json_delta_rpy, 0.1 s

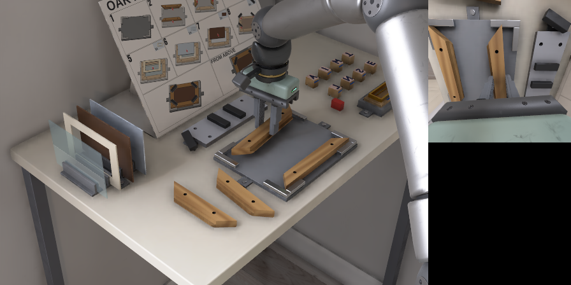R 583 -300 894, 0 0 -100, 99 11 0, 25. Camera -93 570 1665, 55 -58 -60, -72 -69 0

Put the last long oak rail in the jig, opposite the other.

{"arm": {"position": {"x": 0.0, "y": -0.2, "z": -3.2}, "grip": 0.00}}
